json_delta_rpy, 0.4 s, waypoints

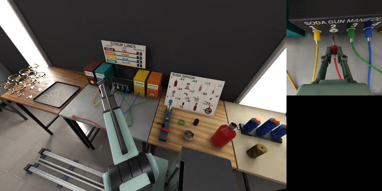R 490 -648 60, -1 -53 -85, -100 3 0, 17. Base. Head -73 45. Camera -21 92 857, 21 -68 -71, -96 -29 0

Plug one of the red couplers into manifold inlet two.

{"arm": {"position": {"x": -0.9, "y": -11.9, "z": 0.3}, "rotation": {"roll": 1.6, "pitch": 0.0, "yaw": -2.5}, "grip": 0.00}, "head": {"pan": 0.1, "tilt": -0.1}}
